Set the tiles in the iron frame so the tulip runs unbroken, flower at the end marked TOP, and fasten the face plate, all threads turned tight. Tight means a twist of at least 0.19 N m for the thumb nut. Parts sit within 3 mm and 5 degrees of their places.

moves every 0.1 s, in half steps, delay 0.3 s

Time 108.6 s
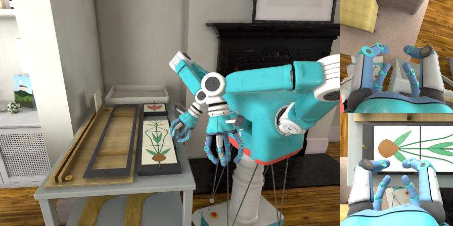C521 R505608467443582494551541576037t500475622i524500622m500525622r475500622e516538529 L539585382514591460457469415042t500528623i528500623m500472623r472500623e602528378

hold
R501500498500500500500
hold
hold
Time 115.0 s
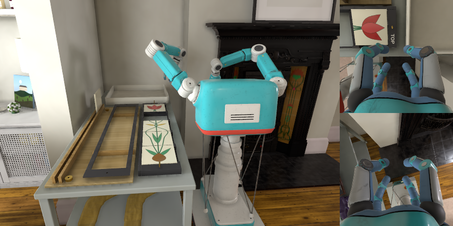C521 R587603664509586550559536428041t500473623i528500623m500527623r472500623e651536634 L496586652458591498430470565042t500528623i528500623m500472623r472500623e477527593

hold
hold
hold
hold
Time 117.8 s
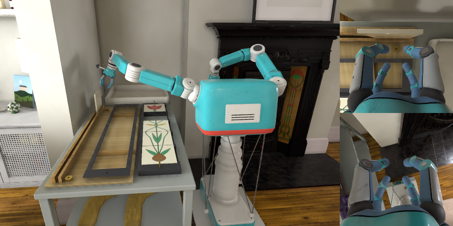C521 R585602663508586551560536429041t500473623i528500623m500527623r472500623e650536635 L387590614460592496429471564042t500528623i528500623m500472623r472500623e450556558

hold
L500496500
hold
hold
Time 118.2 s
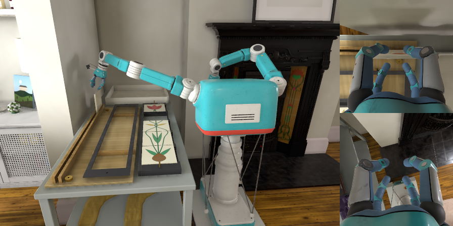C521 R585602663509586551560536429041t500473623i528500623m500527623r472500623e650536635 L375590611460591496429471564042t500528623i528500623m500472623r472500623e451554567

hold
R503496499 L502496501
R505494498 L504496502
hold
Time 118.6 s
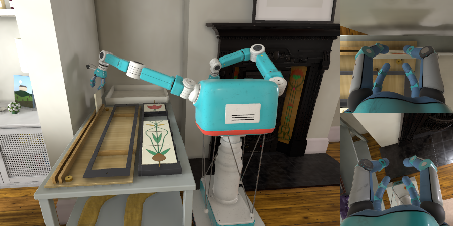C521 R585602663509586551560536429041t500473623i528500623m500527623r472500623e650536635 L375590611459591497429471564042t500528623i528500623m500472623r472500623e451554567

hold
hold
L499506497
L500516496497500501500
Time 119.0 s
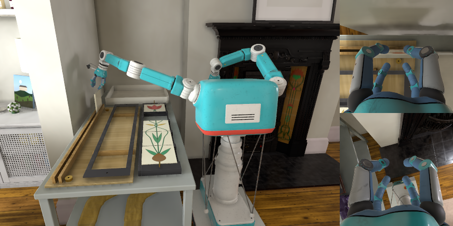C521 R586602663509586551560536429041t500473623i528500623m500527623r472500623e651536635 L376590612459591497429471564042t500528623i528500623m500472623r472500623e451554567

L500526496
L499530497
L499532497
L501530498t500495500i496500500m500505500r504500500
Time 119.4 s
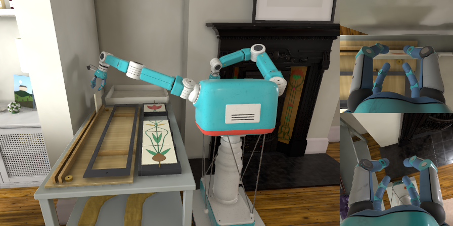C521 R586602663509586551560536429041t500473623i528500623m500527623r472500623e651536635 L375592611459591496429471564042t500528623i528500623m500472623r472500623e451555566

L502524496t500494500i495500500r505500500
L501518498t500494500i495500500m500506500r505500500
Lt500494500i495500500m500506500r505500500
L500500500t500494500i495500500m500506500r505500500
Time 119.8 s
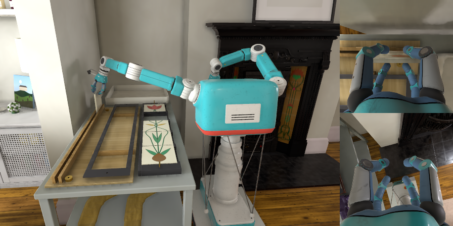C521 R586602663509586551560536429041t500473623i528500623m500527623r472500623e651536635 L375599611459591496429471564037t500525624i526500623m500474623r474500623e450556564

Lt500494500i495500500m500506500r505500500
Lt500494500i495500500m500506500r505500500
Lt500498500i495500500m500501500r505500500
Lt500500499i495500500m500501499r501500500
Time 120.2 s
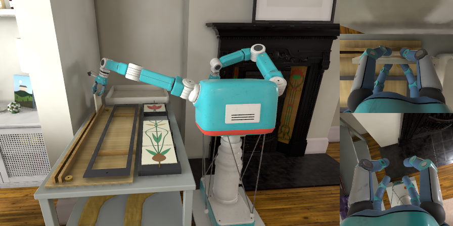C521 R586602663509586551560536429041t500473623i528500623m500527623r472500623e651536635 L375601611459591496429471564023t500517624i520500623m500481624r480500623e450557564

Li494500500
Lt500494497i495500497m500508497r507500497
Lt500488495i488500493m500516493r515500493
Lt500483492i482500488m500523488r523500488
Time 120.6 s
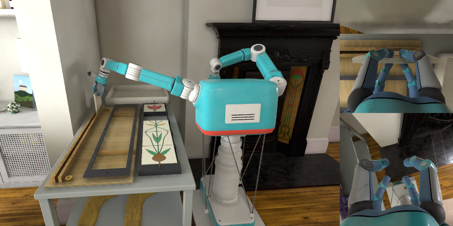C521 R586602663509586551560536429041t500473623i528500623m500527623r472500623e651536635 L375601611459591496429471564021t500517624i516500624m500482624r482500624e450557564

L499498497i480500488m500525486r524500486
Lt500484492r524500487
hold
Lr523500487
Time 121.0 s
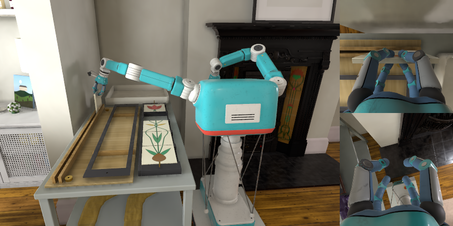C521 R586602663509586551560536429041t500473623i528500623m500527623r472500623e651536635 L376601611460591496429472564018t500514623i514500623m500482624r482500624e450557564

L497496497
L497490497
L496482498
L496468498
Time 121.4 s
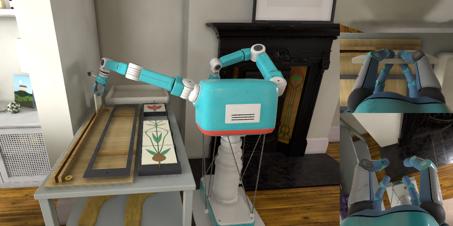C521 R586602663509586551560536429041t500473623i528500623m500527623r472500623e651536635 L376601611460592496429472564018t500514623i514500623m500482624r482500624e450557564

L498458499
L498454499500500504500
L500454500
L511456500
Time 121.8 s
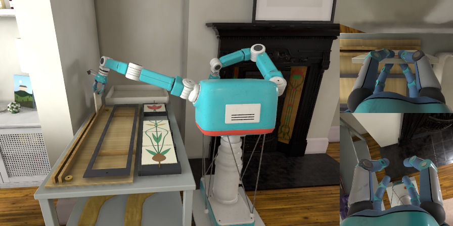C521 R586602663509586551560536429041t500473623i528500623m500527623r472500623e651536635 L376598611461592495429473564018t500514623i514500623m500483624r482500624e450557564

L525462502m500521488
L549470504
L566476505t500486491m500518489r518500489
L576482505
